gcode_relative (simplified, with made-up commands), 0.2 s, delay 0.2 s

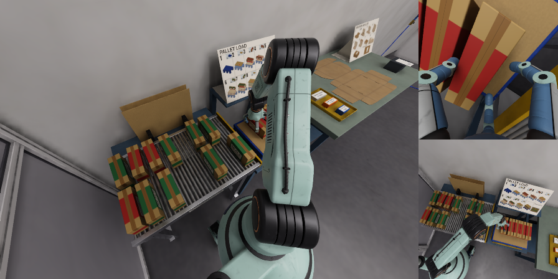R 406 -394 51, 0 -26 -97, 0 97 -26, 94, tips 0 -64 146, 43 26 146, -43 27 146. Base. Head -31 55. Camera 32 173 748, 49 -30 -82, -52 -85 0

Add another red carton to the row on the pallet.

G91 G1 X0.5 Y-6.2 Z11.0 A4.4 B-0.1 C0.0 S102.3
M100 (index) 0.9 -0.3 0.2
M100 (middle) -0.7 1.3 0.0
